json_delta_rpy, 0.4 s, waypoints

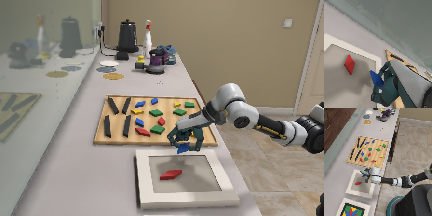R 542 -323 55, 7 -6 -100, 83 -54 9, 15, tips 17 26 107, 18 67 108, 6 45 63, -10 43 56, -22 42 51. Base. Camera 925 450 548, -34 -86 -38, -94 34 6

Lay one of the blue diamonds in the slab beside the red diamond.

{"arm": {"position": {"x": 42.4, "y": 79.7, "z": -10.2}, "rotation": {"roll": 0.2, "pitch": 0.3, "yaw": 15.3}, "grip": 0.00, "thumb": {"thumb_x": 0.1, "thumb_y": 3.1, "thumb_z": -1.8}, "index": {"index_x": 0.7, "index_y": -5.1, "index_z": -1.6}, "middle": {"middle_x": 0.0, "middle_y": 0.0, "middle_z": -0.1}, "ring": {"ring_x": -0.1, "ring_y": 0.2, "ring_z": -0.2}, "little": {"little_x": 0.3, "little_y": 0.1, "little_z": 0.1}}, "base": {"forward": -0.1, "left": -0.2, "turn_left": 0.0}}
